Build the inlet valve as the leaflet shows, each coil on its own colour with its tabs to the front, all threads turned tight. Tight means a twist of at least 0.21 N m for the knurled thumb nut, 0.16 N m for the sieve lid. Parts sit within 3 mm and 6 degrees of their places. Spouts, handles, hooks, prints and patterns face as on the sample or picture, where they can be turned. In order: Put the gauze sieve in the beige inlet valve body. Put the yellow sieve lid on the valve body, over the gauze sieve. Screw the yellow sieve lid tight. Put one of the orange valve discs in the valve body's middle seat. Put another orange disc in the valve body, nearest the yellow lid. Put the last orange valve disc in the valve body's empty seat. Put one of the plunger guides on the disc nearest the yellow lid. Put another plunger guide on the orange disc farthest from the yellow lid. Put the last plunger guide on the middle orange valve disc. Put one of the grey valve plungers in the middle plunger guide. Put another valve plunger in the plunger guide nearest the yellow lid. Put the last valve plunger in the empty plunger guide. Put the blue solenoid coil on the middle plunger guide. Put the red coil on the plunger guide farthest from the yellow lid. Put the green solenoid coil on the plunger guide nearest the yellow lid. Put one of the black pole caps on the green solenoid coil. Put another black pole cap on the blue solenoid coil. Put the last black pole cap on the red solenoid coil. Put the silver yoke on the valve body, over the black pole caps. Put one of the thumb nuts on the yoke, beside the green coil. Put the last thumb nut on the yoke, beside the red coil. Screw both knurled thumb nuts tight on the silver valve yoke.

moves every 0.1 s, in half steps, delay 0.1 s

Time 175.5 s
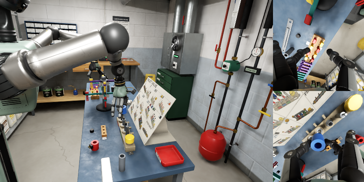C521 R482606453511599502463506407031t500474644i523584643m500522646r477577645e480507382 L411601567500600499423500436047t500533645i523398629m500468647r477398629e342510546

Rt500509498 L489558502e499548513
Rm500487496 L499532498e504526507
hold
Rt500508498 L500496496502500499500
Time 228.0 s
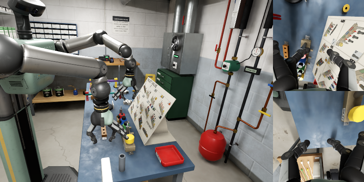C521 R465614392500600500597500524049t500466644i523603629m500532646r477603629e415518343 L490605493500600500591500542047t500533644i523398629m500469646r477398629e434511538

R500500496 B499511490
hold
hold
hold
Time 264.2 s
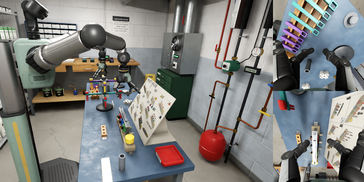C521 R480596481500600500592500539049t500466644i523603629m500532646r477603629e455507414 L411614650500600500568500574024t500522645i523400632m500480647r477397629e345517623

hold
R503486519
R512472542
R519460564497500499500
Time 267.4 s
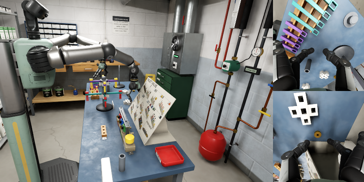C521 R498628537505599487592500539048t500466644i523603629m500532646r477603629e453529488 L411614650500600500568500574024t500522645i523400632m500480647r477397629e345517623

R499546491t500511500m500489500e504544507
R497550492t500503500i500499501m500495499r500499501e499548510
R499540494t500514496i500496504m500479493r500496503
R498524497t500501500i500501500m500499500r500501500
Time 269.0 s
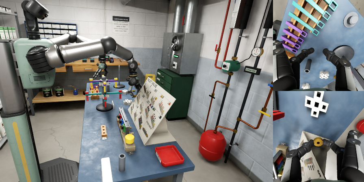C521 R498615535510599491568500573020t500480644i523587641m500517645r477587641e455517479 L411614650500600500568500574024t500522645i523400632m500480647r477397629e345517623

R496438482500430500500t500513495m500480492r500494503e501454460
R494446468498430501500t500511496m500482493r500495502e506466446
R495454454500432500500m500483494e508468434
R494460438500434500500t500510497m500484494e512476417
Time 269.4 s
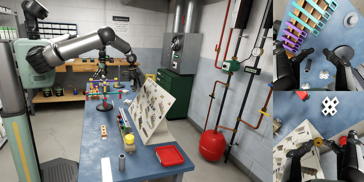C521 R497601530514599498515500599020t500480644i523587641m500517646r477578645e456504464 L411614650500600500568500574024t500522645i523400632m500480647r477397629e345517623

R491456425500436500500t500509497m500485494e508478408
R491466430498448501500
R493492443498464501500t500508497m500486495
R495506465500480500500m500487495e508510467
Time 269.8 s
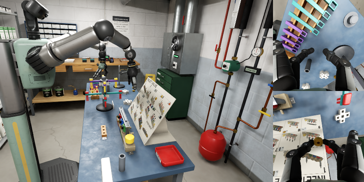C521 R496594517514599504475500597021t500479644i523588641m500518646r477577645e457500448 L411614650500600500568500574024t500522645i523400632m500480647r477397629e345517623

R499504487500492500500e507512489
hold
R497498499
hold
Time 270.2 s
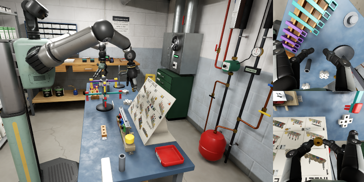C521 R495595513513599505466500594021t500479644i523588641m500518646r477577645e458501443 L411614650500600500568500574024t500522645i523400632m500480647r477397629e345517623

B500500497
B500501490
B500502479
B500504467
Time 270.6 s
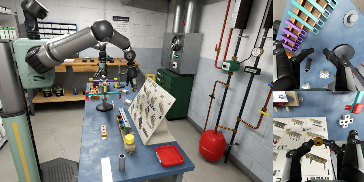C521 R495595511513599505468500595021t500479644i523588641m500518646r477577645e457501441 L413614649500600500569500573024t500522645i523400632m500480647r477397629e346517623

B499505456
B499506446
R498498497 B499507439
B500508433
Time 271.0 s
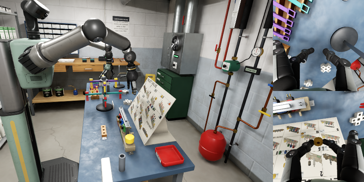C521 R496595492514599503480500598021t500479644i523588641m500518646r477577645e449501428 L432614639500600500577500563024t500522645i523400632m500480647r477397629e363517622

B500508428
B500508424
B499509422
B499509424
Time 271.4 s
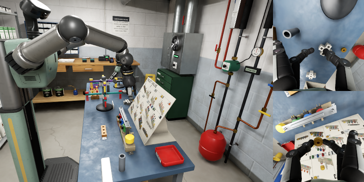C521 R492595459514599500502500600021t500479644i523588641m500518646r477577645e433501407 L462614617500600499589500545024t500522645i523400632m500480647r477397629e390517615

B500508426
B500508429
B499507434
B499506443
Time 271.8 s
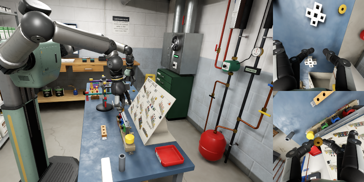C521 R479595424514599497527500596021t500479644i523588641m500518646r477577645e405501387 L489614584500600500598500521024t500522645i523400632m500480647r477397629e421517598

B500506450
B500505460
B500503472
B500502483
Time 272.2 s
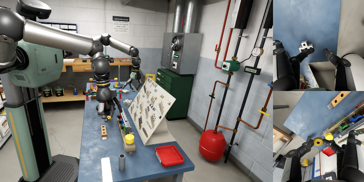C521 R469595407513599495539500592021t500479644i523588641m500518646r477577645e394501381 L499614565500600500600500508024t500522645i523400632m500480647r477397629e432517590

hold
hold
R499498503500496500500 L496498505500498500500 B500500500
R512504516500476500500 L494502525500492500500t500504500m500496500
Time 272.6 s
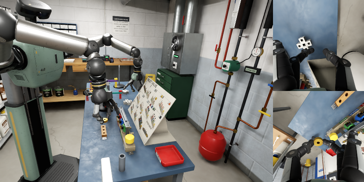C521 R466595403513599494542500591021t500479644i523588641m500518646r477577645e390501380 L501614560500600500600500505024t500522645i523400632m500480647r477397629e435517587

R527510528500452500500e528522515 L491508550500482500500t500507500m500493500
R531510535500436500500 L491516579500466500500t500510500m500490500
R529510531500426500500 L488520597500450500500t500511500m500490500
R524508527500422500500e524518516 L486518598500436500500t500508500
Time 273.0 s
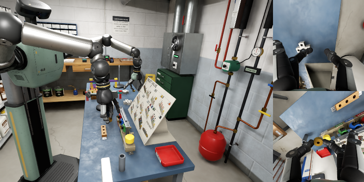C521 R472597409514599500504499600021t500479644i523588641m500518646r477577645e395504383 L500617573500600500597500525038t500528645i523400632m500473647r477397629e431520596

R519506523500422500500 L486516594500426500500
R519506519500422500500 L488516586502424499500m500498500
R518506517500422500500e526514526 L488516583502422499500
R518506517500424500500e528516530 L488514583500424500500
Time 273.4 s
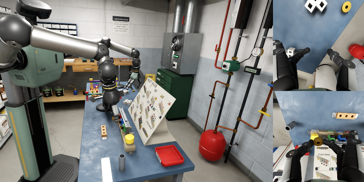C521 R477599414512599507454499589021t500479644i523588641m500518646r477577645e399505386 L498621592500600500574500567049t500534645i523400632m500468647r477397629e428524603

R518506517500422500500e532518536 L487516588500424500500
R519504519500420500500e536516546 L487516596500430500500
R518506522500422500500e542520556 L486518598501442502500
R522508524500424500500e545528564 L488516586501458502500
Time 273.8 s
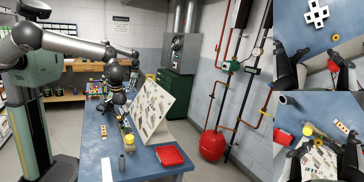C521 R482600419504599513409498541021t500479644i523588641m500518646r477577645e407509396 L495625615500600499520501598049t500535645i523400632m500467647r477397629e425531607

R527510528500424500500e549530582 L490512563502474499500
R532512532498428501500e549536601 L492504533502486499500
R531510535500438500500 L495498510
R519504523500464500500 L497496499
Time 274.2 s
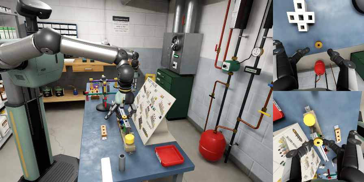C521 R488603425496599513400497493021t500479644i523588641m500518646r477577645e414514409 L494628627500600500503500600050t500535645i523400632m500467647r477397629e425533608

R503500505499488498500
hold
hold
hold
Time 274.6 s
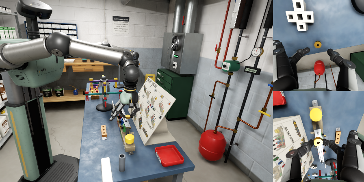C521 R491604428495599513403498476021t500479644i523588641m500518646r477577645e417516417 L494627627500600500503500600050t500535645i523400632m500467647r477397629e425533607

R496498500500500500500
L497500499
L496500498
hold
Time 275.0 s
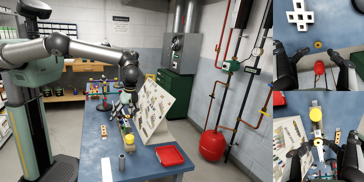C521 R491604428494599513403498476021t500479644i523588641m500518646r477577645e417516417 L494628627500600500503500600050t500535645i523400632m500467647r477397629e425533607

L495496496
hold
hold
R497510499 L498516497t500496500i500497497m500504500
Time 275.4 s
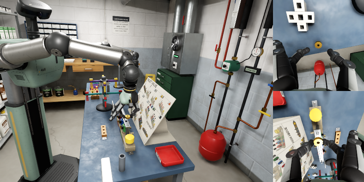C521 R491604428495599513403498476021t500479644i523588641m500518646r477577645e417516417 L494628627500600500503500600050t500535645i523400632m500467647r477397629e425533607

R498520501499500503500 L500534496t500493500m500507500
R497524499 L500542496t500490500m500510500
R497520499 L500540496t500488500m500511500
R496514498 L496530498t500491498i500497498m500512497r500502502
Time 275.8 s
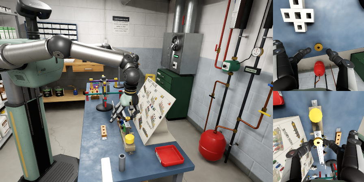C521 R491607428493599512403496476021t500479644i523588641m500518646r477577645e418519419 L494634627500600500503500600039t500529645i523401632m500473647r477397629e426537606

R493510497 L496518498t500499500i500496497m500501500r500500501
R494508499 Lt500499500m500501500
R494506499 L496500498t500492498i500499499m500510497r500502502
R496506500 L496498498t500483494i500503503m500524490r500504504
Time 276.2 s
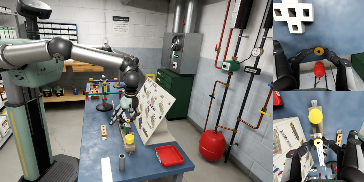C521 R491610428493599512403496476021t500479644i523588641m500518646r477577645e418521419 L495639627500600500503500600026t500523645i523399630m500480646r477397629e427540605

R494508499 L496494498t500478490i500506505m500531484r500506505
R494510499 L496474498t500481492i500508506m500527487r500508506
R496510498 L495450496t500483494i500507505m500525489
R494506499 L493424493t500485494i500507505m500523490r500507505
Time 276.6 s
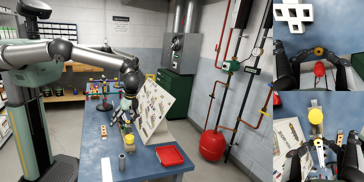C521 R491613428493599512403496476021t500479644i523588641m500518646r477577645e418522418 L495636627500600500503500600020t500520644i523406636m500483645r477405636e426537606

Rm500485494 L493404488500502500500t500485495i500507504m500522491r500507504
Rt500509497m500484494 L493400474500504500500t500486495i500507504m500521491r500507504
Rt500510497m500483494 L491404456i500506503m500521492r500506504
L488416436500502500500t500487496i500506503m500520492r500507504
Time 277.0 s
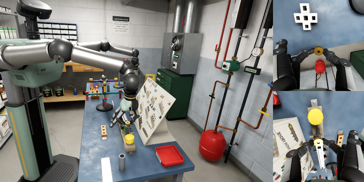C521 R491613428493599512403496476021t500480644i523588641m500518646r477577645e418523418 L494617622500600500504500600020t500520644i523414641m500483645r477413641e422527610

L484432422500504500500t500488496i500506503m500519493
L484450406500504500500i500506503r500502501
Rt500509497m500485494 L484470399501504502500t500489496m500517493r500502501
Rm500486495 L484484396501504502500t500490497i500503501m500516494e512474481
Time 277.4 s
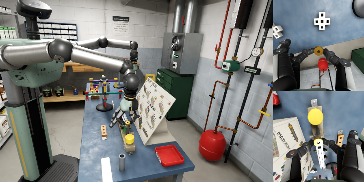C521 R491613428493599512403496476021t500479644i523588641m500518646r477577645e418523418 L492604604501600500507500600020t500520644i523420644m500482646r477418644e419521611

Rt500508498 L485490394498504501500m500515494e516472476
Rm500487495 L485494394498506501500t500491497m500514495e516474473
Rt500507498 L484496392498506501500e522480467
Rm500488496 L484496392498506501500t500491497m500513495e527488464
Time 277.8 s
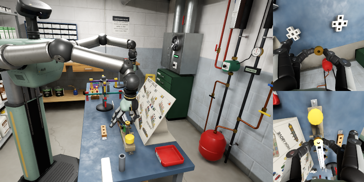C521 R491613428493599512403496476021t500479644i523588641m500518646r477577645e418522418 L490602584500600500510500599021t500521644i523423645m500482646r477420644e421516608

Rm500489496 L485494394498506501500t500492497e528488461
Rt500506498 L485494394497506499500e530478453
Rm500490496 L483496395500508500500e529476449
L483494395500508500500e533484444
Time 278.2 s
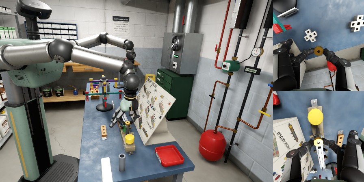C521 R491613428493599512403496476021t500479644i523588641m500518646r477577645e418523418 L487602560500600499515501599021t500521644i523423645m500482646r477420644e426513600

L485496394498506501500e532490442
Rm500489496 L485496394497506499500
Rt500507498m500487496 L486494395499506498500
Rt500508498m500486495 L486494395500504500500
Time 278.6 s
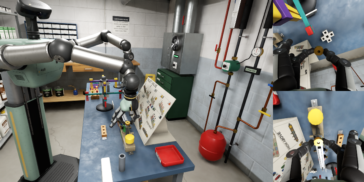C521 R491613428493599512403496476021t500479644i523588641m500518646r477577645e418523418 L484601536500600498520502598021t500521644i523423645m500482646r477420644e432509588

L486494395498504501500
L485496394498504501500e525496420
Rt500507498m500487496 L485496394500504500500e517484411
Rt500506498m500488496 L486494395499504498500e511480405
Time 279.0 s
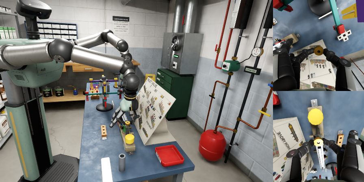C521 R491613428493599512403496476021t500480645i523588641m500518646r477577645e418522418 L481601510499600498523502597021t500521644i523423645m500482646r477420644e439507567

Rm500489496 L485494394499504498500e510490406
Rt500505498m500490496 L485496394e510504406
Rm500490497 L487500400498502501500e506510409
L490512424
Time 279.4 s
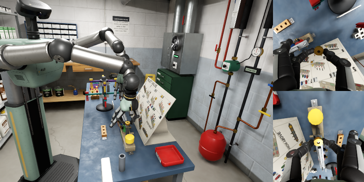C521 R491613428493599512403496476021t500479644i523588641m500518646r477577645e418522418 L478600487499600498526502597021t500521644i523423645m500482646r477420644e441506547

Rt500506498m500489496 L490522447499502498500
Rt500507498m500488496 L493518474
hold
hold
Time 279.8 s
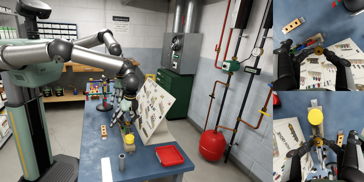C521 R491613428493599512403496476021t500479644i523588641m500518646r477577645e418522418 L477604477500600498527502596021t500521644i523423645m500482646r477420644e441509540

hold
hold
hold
L498496501
hold
